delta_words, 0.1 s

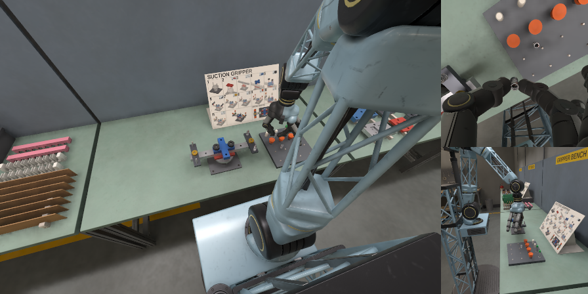R 255 589 510, 5 100 -1, 95 -5 -32, 8, tips 0 -17 176, 30 104 172, 0 15 178, -30 103 173. Base. Head -17 54. Camera 755, 0 81 59, 100 0 0

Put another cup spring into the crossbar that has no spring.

R left 52 up 10 near 19 tipnear 1 ccw 3 close 8t500510496i500491504m500486494r500494502 B500500500
